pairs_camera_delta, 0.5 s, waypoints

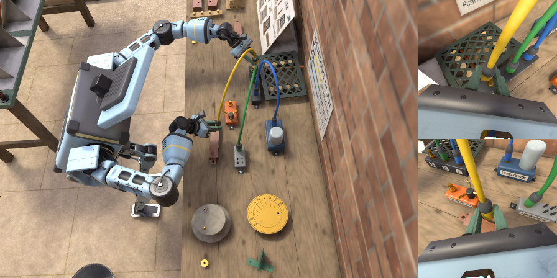R 39 -60 1671, 80 -3 60, 47 64 -60, 26. L 232 -396 1809, 74 61 28, -62 78 -7, 26. Base. Camera 1529, -11 -48 -87

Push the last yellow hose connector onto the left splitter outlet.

R: position x=+55 y=-93 z=+50 rotation rx=+11.1 ry=+12.5 rz=+7.5 grip=-26 | L: position x=+13 y=+7 z=+4 rotation rx=-11.5 ry=-6.8 rz=-4.1 grip=-26 | base forward=+0 left=+0 turn_left=+0.0
